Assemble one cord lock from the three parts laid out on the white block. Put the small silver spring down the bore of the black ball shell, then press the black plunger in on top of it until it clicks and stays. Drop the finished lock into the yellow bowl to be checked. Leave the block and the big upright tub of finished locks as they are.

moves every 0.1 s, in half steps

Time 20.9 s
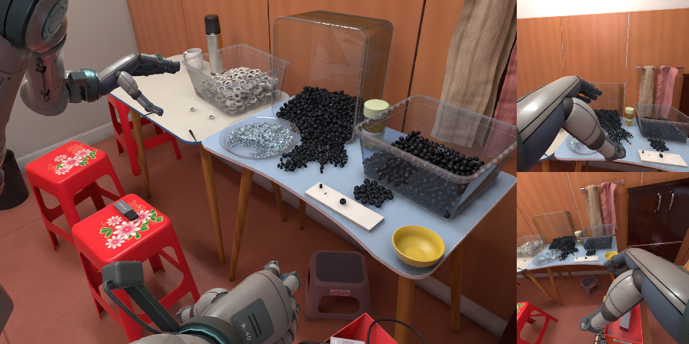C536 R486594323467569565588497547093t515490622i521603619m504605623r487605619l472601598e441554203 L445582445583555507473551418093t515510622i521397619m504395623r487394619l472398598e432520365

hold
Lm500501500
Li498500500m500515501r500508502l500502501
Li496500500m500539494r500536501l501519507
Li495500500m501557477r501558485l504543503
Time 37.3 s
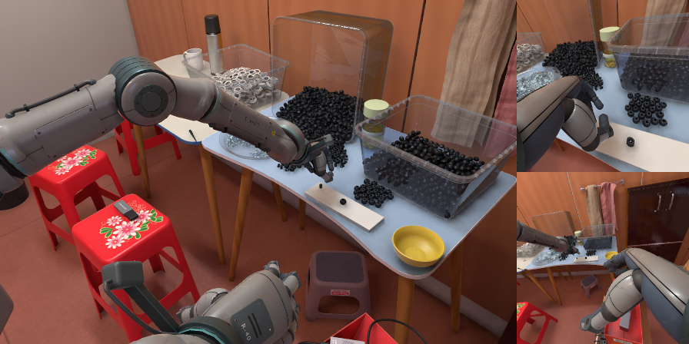C536 R486594323467569565588497547093t515490622i521603619m504605623r487605619l472601598e441554203 L536653456549587492483500401000t517465603i518439604m507464586r491469578l482468570e448563397

Lt501508509i498490510
Lt501522516i497474515
Lt499535516i497466512
Lt497535509i499471504
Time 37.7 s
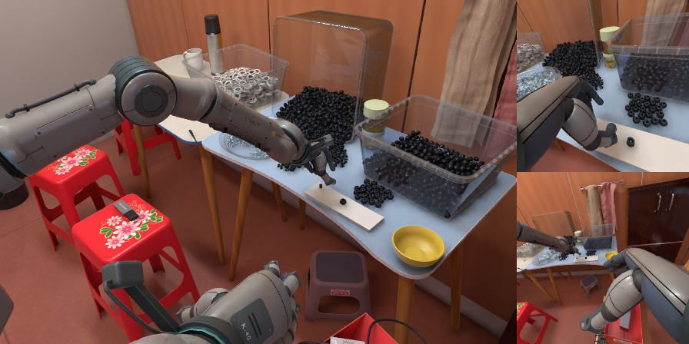C536 R486594323467569565588497547093t515490622i521603619m504605623r487605619l472601598e441554203 L536653456549587492483500401031t518485619i515415620m507464586r491469578l482468570e448563397

Lt498525503
Li500492498
Lt499504499i500496499
hold
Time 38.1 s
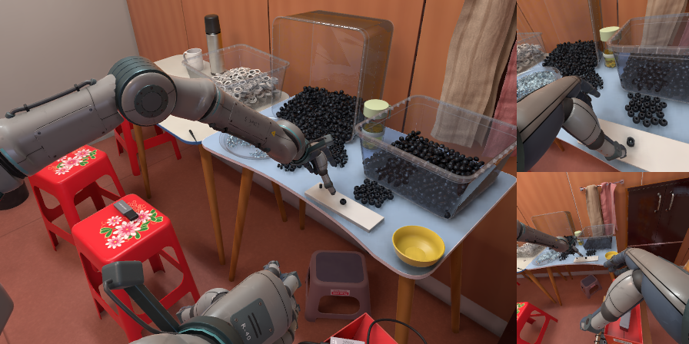C536 R486594323467569565588497547093t515490622i521603619m504605623r487605619l472601598e441554203 L536653456549587492483500401064t516510622i515397619m507464586r491469578l482468570e448563397

L500500497500502500500t499488500i500510503
L502500490500506503500t500487500
L503498485501510506500t500488500
L503500485503512507500t500489500i500508502
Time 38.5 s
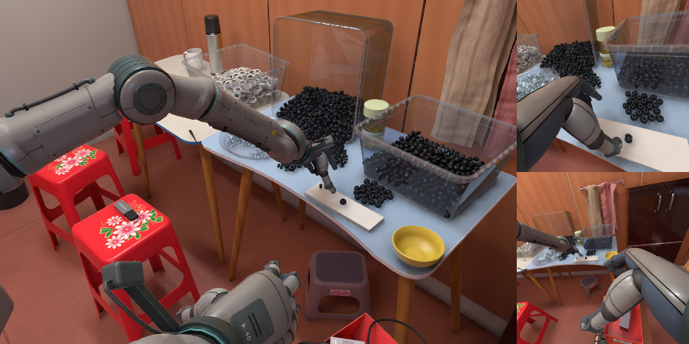C536 R486594323467569565588497547093t515490622i521603619m504605623r487605619l472601598e441554203 L537652454547588490479500402047t515497622i515407621m507464586r491469578l482468570e448562398

L504500483503514507500t500489500i500509501
L504500483503516507500t500491500i500510501
L504500483503518507500t500494500i500512501
L505502486504518508500t500496500i500516500
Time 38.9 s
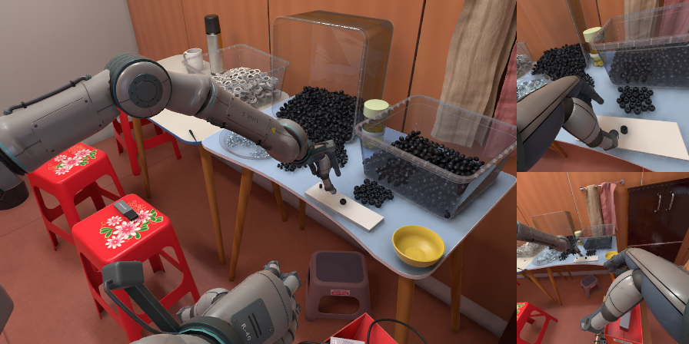C536 R486594323467569565588497547093t515490622i521603619m504605623r487605619l472601598e441554203 L537653450541590487467501406030t515487622i515418623m507464586r491469578l482468570e445562401

L505504486503518510500t500496500
L503506485503518510500t500495500
L505506486503518507500t500493500i500503500
L505506486503518507500t500493500
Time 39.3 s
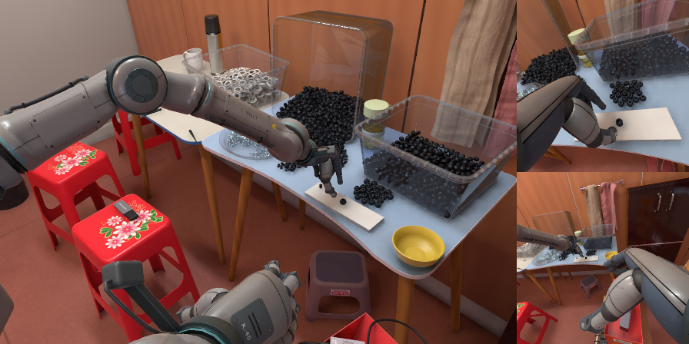C536 R486594323467569565588497547093t515490622i521603619m504605623r487605619l472601598e441554203 L538654447533593484454501411018t515481622i515431623m507464586r491469578l482468570e443564405

L504510488503516507500t500492500i500501500
L502514490503514507500t500496500
L503514492503514507500t500497499i500502500
L502516494503512507500t501488496i501513498m500501498r500501497l501500498
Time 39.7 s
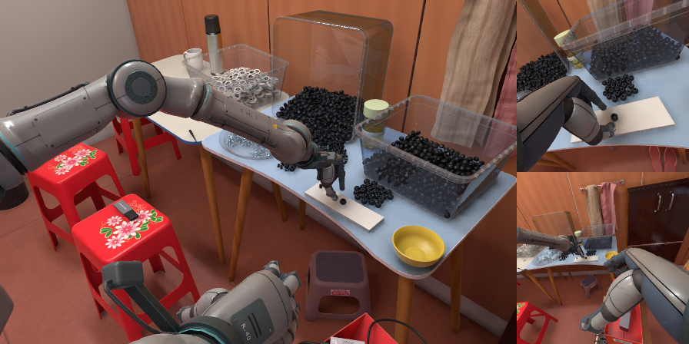C536 R486594323467569565588497547093t515490622i521603619m504605623r487605619l472601598e441554203 L539656445526595483444500417011t515474622i515432623m507464586r491469578l482468570e441568407

L501512498500508503500t500494499i500503500m499500500r500500499l500499500
L500506500t501486496i502511497m500501497r500501497l501500498
L500500500500500500500t499505502i499493501m500499501r500500501l500500502
Lt499507502
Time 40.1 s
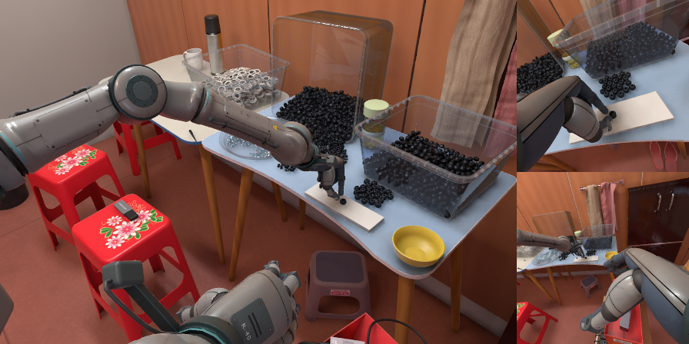C536 R486594323467569565588497547093t515490622i521603619m504605623r487605619l472601598e441554203 L539658445524596483442500419000t516463619i517442621m506465585r492469577l482468569e441570408

Lm500499502
hold
hold
L507504500
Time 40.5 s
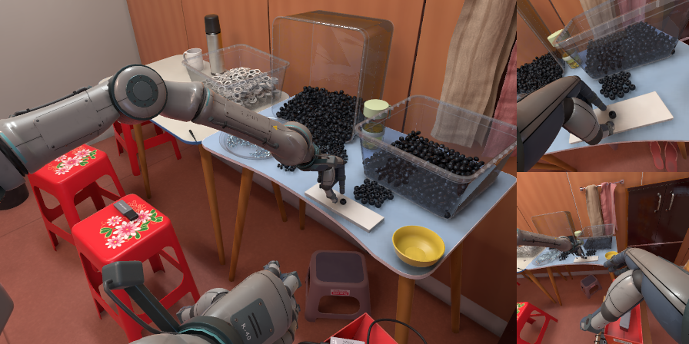C536 R486594323467569565588497547093t515490622i521603619m504605623r487605619l472601598e441554203 L539658444524596483442500419009t515472622i515433623m506464586r492469579l482468571e441570408

L513510499
L513516499
L510518500
L506516499
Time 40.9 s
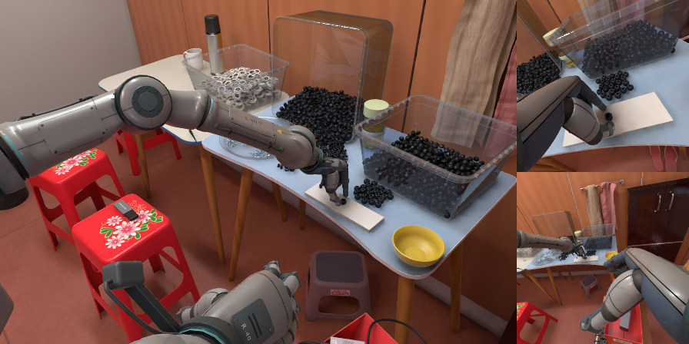C536 R486594323467569565588497547093t515490622i521603619m504605623r487605619l472601598e441554203 L541661444524596483442500419009t515472622i515433623m506464586r492469579l482468571e443575407

L503512500
hold
hold
hold
Lt501495500i501506499
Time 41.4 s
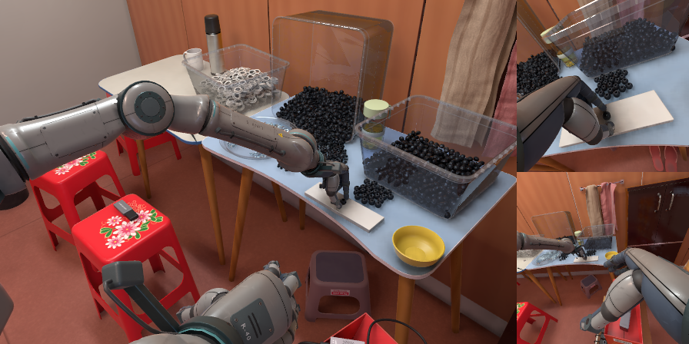C536 R486594323467569565588497547093t515490622i521603619m504605623r487605619l472601598e441554203 L542663444524596483442500419009t515472622i515433623m506464586r492469579l482468571e443577406

hold
Lt500495500i500503500
Lt500496500i500499500
hold
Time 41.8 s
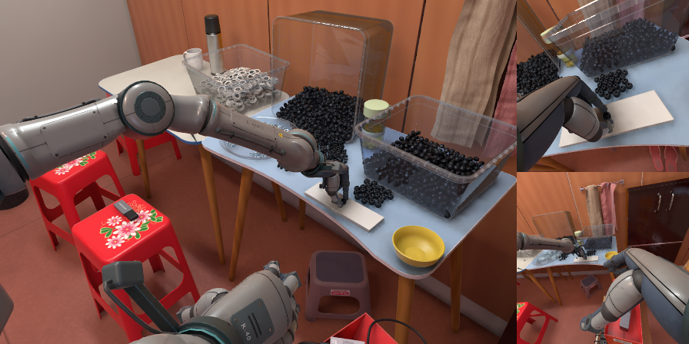C536 R486594323467569565588497547093t515490622i521603619m504605623r487605619l472601598e441554203 L542663444524596483442500419002t515467622i516437622m506464586r492469579l482468571e443577406

Li500503500
Lt500496498i500505499m500500499r500500498l500500499
Lt501495498i501506499m500502496r500501496l501500497
Lt501494498i501506499l502501496
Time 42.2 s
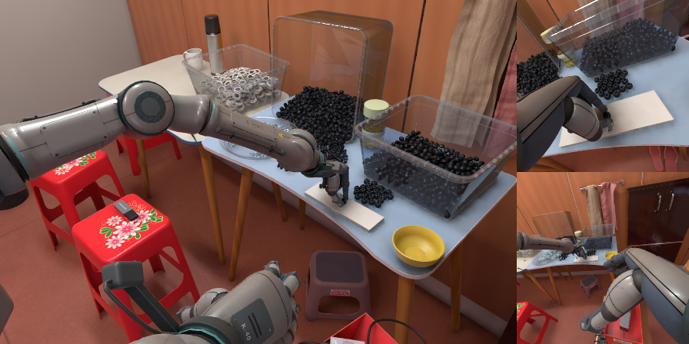C536 R486594323467569565588497547093t515490622i521603619m504605623r487605619l472601598e441554203 L542663444524596483442500419000t515465621i516438622m506464585r492469577l482468569e443577406

Lm500502496r500501496l502501496
Lt500494498m500502496r500501496l501501496
Lm500501496r500501496
Lm500501496r500501496l501500498
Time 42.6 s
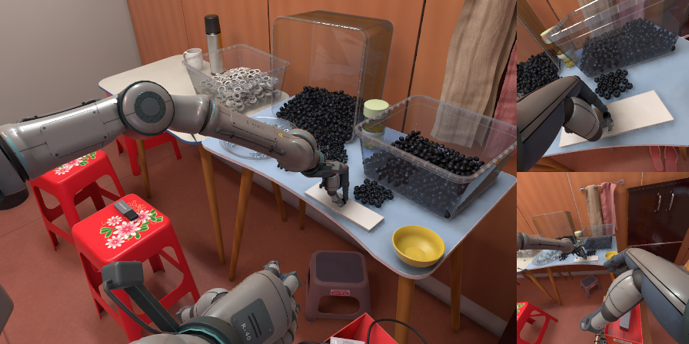C536 R486594323467569565588497547093t515490622i521603619m504605623r487605619l472601598e441554203 L542663444524596483442500419000t515465622i516439622m506467580r492471573l483470564e443577406

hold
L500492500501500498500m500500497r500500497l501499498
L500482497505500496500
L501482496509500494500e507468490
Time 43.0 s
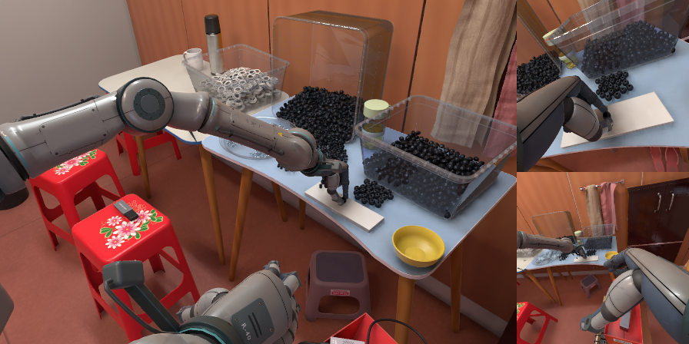C536 R486594323467569565588497547093t515490622i521603619m504605623r487605619l472601598e441554203 L542661444525596484442502419000t515465621i516439622m506467576r492471570l483469561e444574406

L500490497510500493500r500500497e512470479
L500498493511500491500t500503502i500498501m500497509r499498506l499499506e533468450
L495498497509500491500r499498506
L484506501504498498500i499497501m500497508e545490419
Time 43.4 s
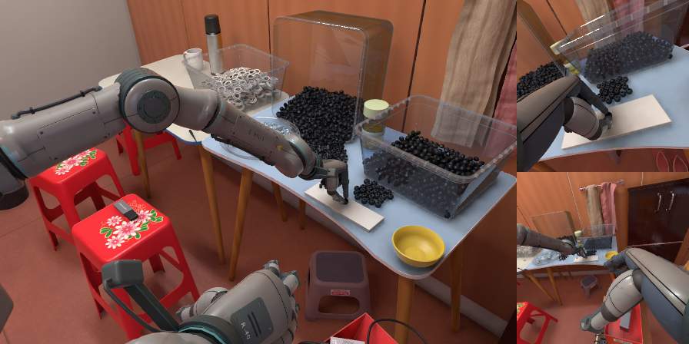C536 R486594323467569565588497547093t515490622i521603619m504605623r487605619l472601598e441554203 L541660443531595491442512420000t515463622i517441622m506465583r491469574l482468565e450567396

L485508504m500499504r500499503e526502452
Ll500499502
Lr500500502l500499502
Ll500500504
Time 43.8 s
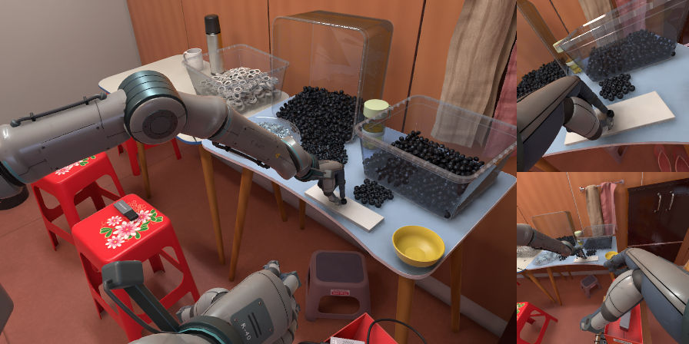C536 R486594323467569565588497547093t515490622i521603619m504605623r487605619l472601598e441554203 L539661444531595492443512419000t515465622i516440622m506464587r491469577l482467568e453567390

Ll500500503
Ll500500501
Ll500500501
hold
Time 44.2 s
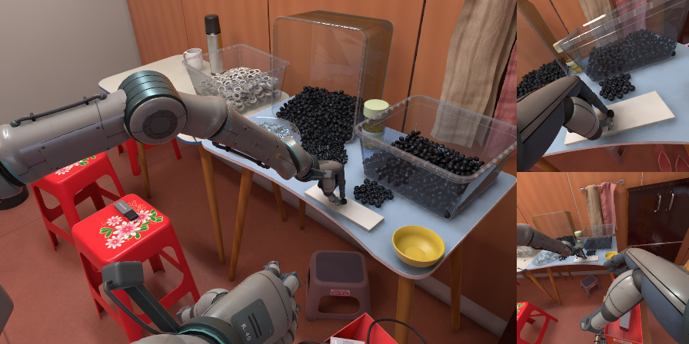C536 R486594323467569565588497547093t515490622i521603619m504605623r487605619l472601598e441554203 L540661444531595492443512419000t515465622i516440622m506464587r491469579l482468570e453567390

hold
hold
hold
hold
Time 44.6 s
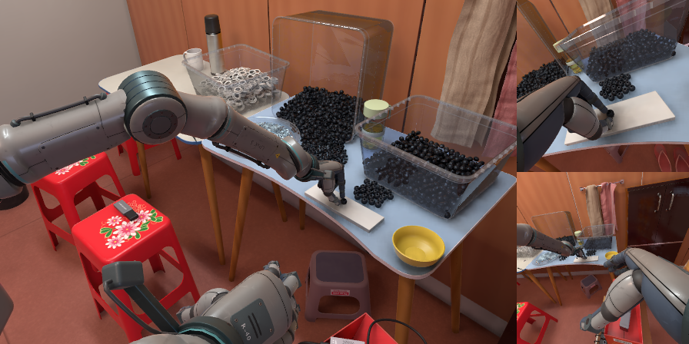C536 R486594323467569565588497547093t515490622i521603619m504605623r487605619l472601598e441554203 L540661444531595492443512419000t515465622i516440622m506464587r491469579l482468571e453567390

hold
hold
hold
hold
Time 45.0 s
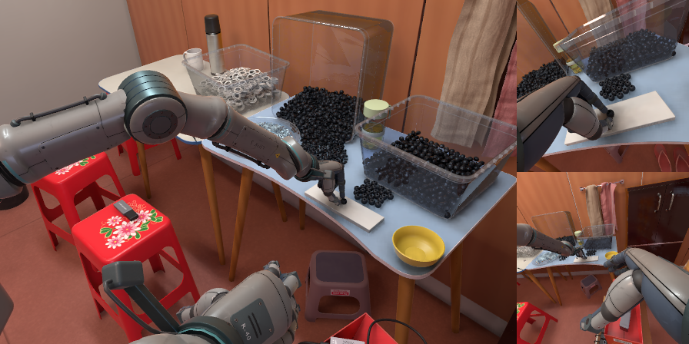C536 R486594323467569565588497547093t515490622i521603619m504605623r487605619l472601598e441554203 L540661444531595492443512419000t515465622i516440622m506464587r491469579l482468571e453567390

hold
hold
hold
L500496500t500504500i500497501
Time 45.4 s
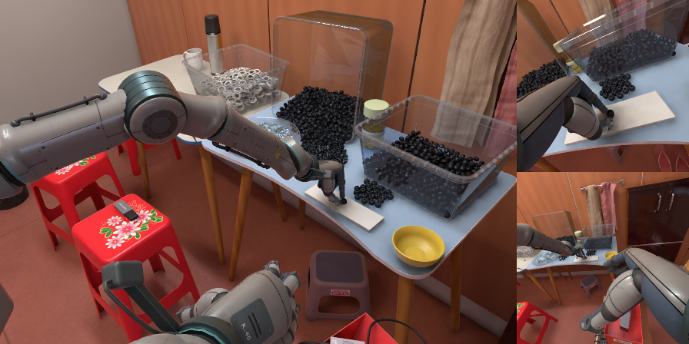C536 R486594323467569565588497547093t515490622i521603619m504605623r487605619l472601598e441554203 L539661444531595492443512419000t515465622i516440622m506464587r491469579l482468571e453567390

L500492500
L498486503e483484527
L497480508e470482550
L498478513495494497500e470488550
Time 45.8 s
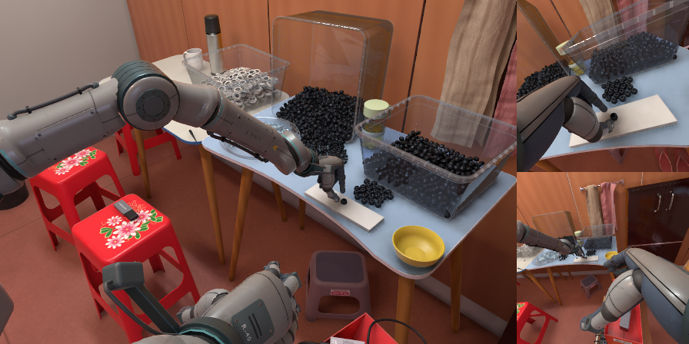C536 R486594323467569565588497547093t515490622i521603619m504605623r487605619l472601598e441554203 L539657445531595492443512419003t515469622i516437622m506464587r491469579l482468571e450564395

L497482518489488495500e473494538
L495486524486482492500e479502534
L494492525483480490500
L495492528483478490500
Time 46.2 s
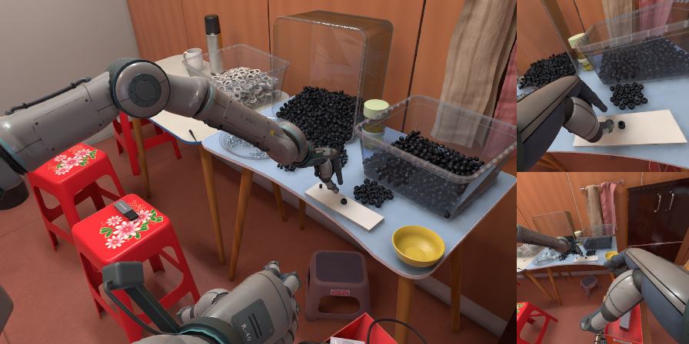C536 R486594323467569565588497547093t515490622i521603619m504605623r487605619l472601598e441554203 L539654450538591486456505411003t515469622i516437622m506464587r491469579l482468571e444564403

L493494527484480491500
L495496524490486493500
L498498520493492495500
L499498512
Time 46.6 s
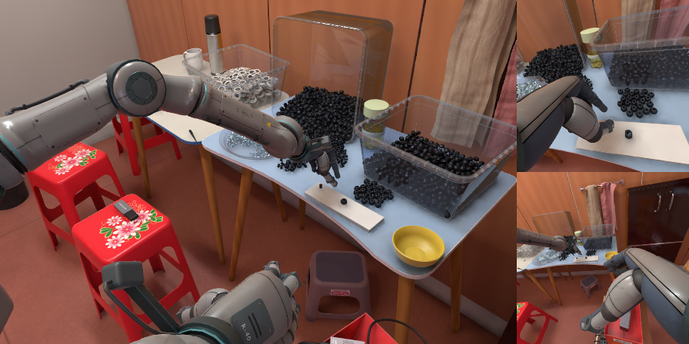C536 R486594323467569565588497547093t515490622i521603619m504605623r487605619l472601598e441554203 L538653455544588483464500407003t515469622i516437622m506464587r491469579l482468571e441567407

hold
hold
hold
hold
L490502503500496500500
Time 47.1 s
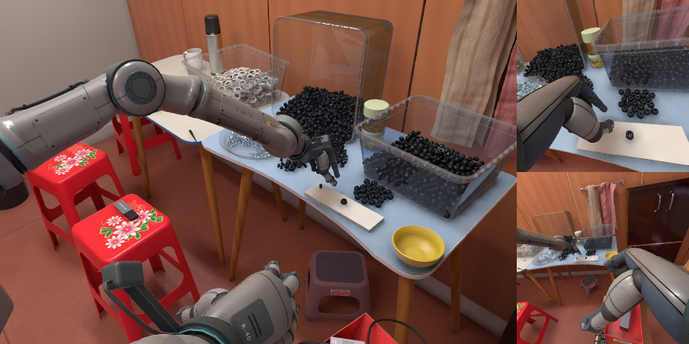C536 R486594323467569565588497547093t515490622i521603619m504605623r487605619l472601598e441554203 L538653455544588483464500407003t515469622i516437622m506464587r491469579l482468571e441567408

L477506508500492497500
L465510512500486497500
L457512516500482497500
L460510518500480497500
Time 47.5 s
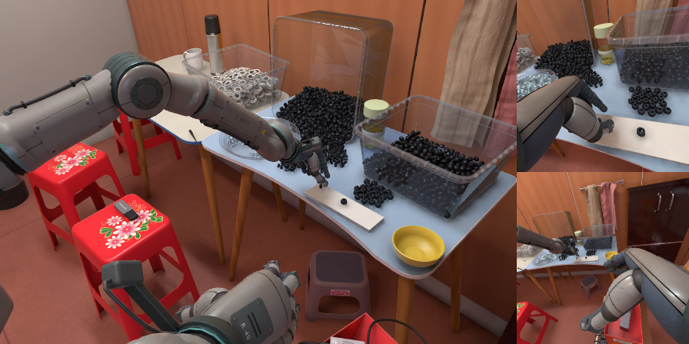C536 R486594323467569565588497547093t515490622i521603619m504605623r487605619l472601598e441554203 L531655457547587487473500404003t515469622i516437622m506464587r491469579l482468571e447562398

L468510517500482497500
L479516512501488498500
L488518506501492498500
L495512504
